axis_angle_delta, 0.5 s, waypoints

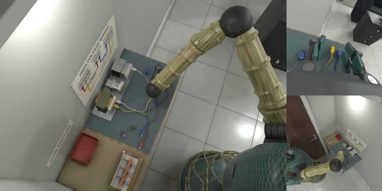R 664 -431 61, -2 -84 -54, -100 3 0, 60. Camera 594 211 1229, 10 -36 -93, -94 -35 3

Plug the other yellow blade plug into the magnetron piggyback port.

position: -0.3 -1.5 -2.9; rotation: -0.95 -0.23 0.20 2.1; gripper: 2.0
